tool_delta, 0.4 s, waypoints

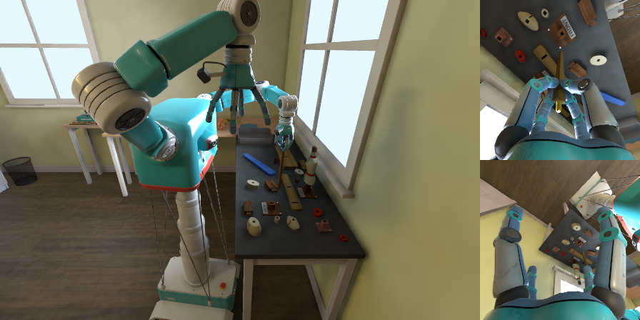R -4 154 522, 0 100 0, 13 0 99, 126, tips 0 -73 123, 72 0 123, 0 72 123, -72 0 123. L 210 424 960, 1 100 1, -98 1 -18, 6, tips 0 10 123, 11 0 123, 0 -10 123, -9 0 123. Base. Camera 754, 0 45 89, 100 -1 0

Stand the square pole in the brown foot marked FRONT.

R498501501500500500500i500500500 L530533534500500516494t499488493i483501490m497520488r512501493 B497499505
